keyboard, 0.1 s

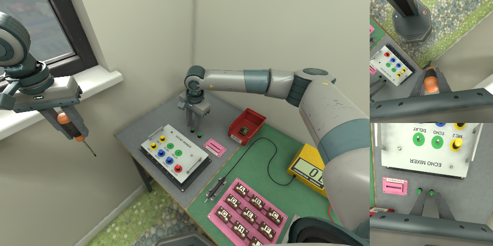R 39 587 492, 0 100 1, -72 0 69, 34. L -308 373 287, 0 100 1, -97 0 -23, 29. Base. Head -12 49. Camera 629, 0 75 66, 100 0 0

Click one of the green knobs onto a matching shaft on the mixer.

R> a1 f7 L> x29
